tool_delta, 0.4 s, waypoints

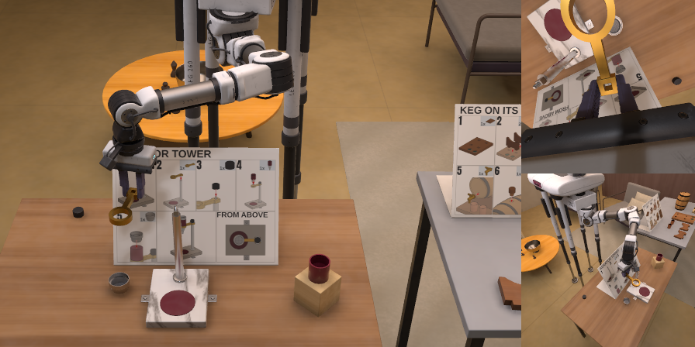R -276 1054 1378, -1 100 0, -98 -1 20, 25. Base. Camera 1314, 1 59 81, 100 -2 0

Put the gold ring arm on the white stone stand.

R515415478500500480475 B500500500
